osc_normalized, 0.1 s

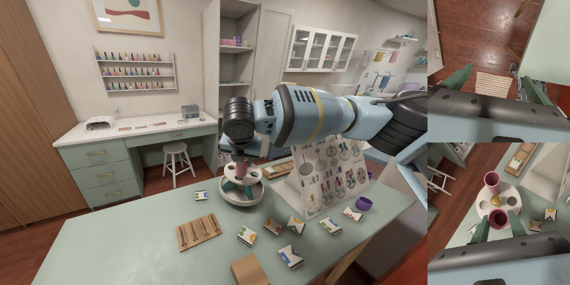R 559 -277 206, 38 -38 -85, -71 -71 0, 40. L 345 429 169, 1 0 -100, 0 -100 0, 110. Base. Camera 216 -34 474, 83 -33 -44, -37 -93 0

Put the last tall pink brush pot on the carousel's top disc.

[0.008, 0.001, -0.003, -0.006, 0.004, 0.019, 0.32, 0.000, 0.000, 0.000, 0.000, 0.000, 0.000, -1.00, 0.000, 0.000, 0.000]
